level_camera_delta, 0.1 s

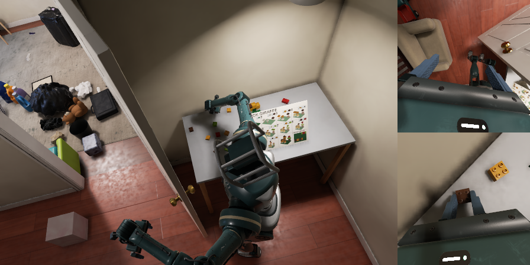R -98 1586 1258, 17 88 45, 94 0 -35, 30. L -396 1134 226, 0 100 0, 20 0 98, 110. Base. Camera 1625, -12 82 55, 99 14 0

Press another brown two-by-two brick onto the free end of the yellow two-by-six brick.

R529461500499513500470 L500500499 B500500500
